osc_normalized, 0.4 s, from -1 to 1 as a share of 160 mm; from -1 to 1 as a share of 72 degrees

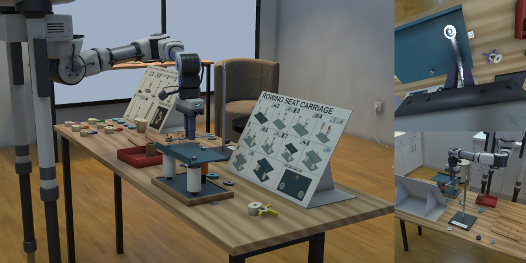R 524 -333 152, 2 1 -100, 7 100 1, 13. Base. Camera -299 -1731 539, 51 83 -23, 85 -52 0

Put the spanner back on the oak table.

[0.184, 0.389, 0.089, 0.003, 0.011, -0.001, 0.99, 0.000, 0.000, 0.000]
